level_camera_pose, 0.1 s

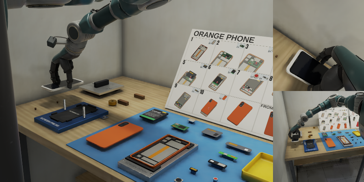R -261 332 1090, 0 100 2, -73 -1 68, 63, tips 15 8 124, 24 86 125, 6 86 125, -10 41 57, -22 41 51. Base. Camera 409, 0 31 95, 100 -1 0
R435583522500600502427499568063t500500500i500500500m500500500r500500500l500500500 B500500500

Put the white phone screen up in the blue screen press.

R440578515500600501426499568048t501522498i499490500m500489498r499502499l500501500
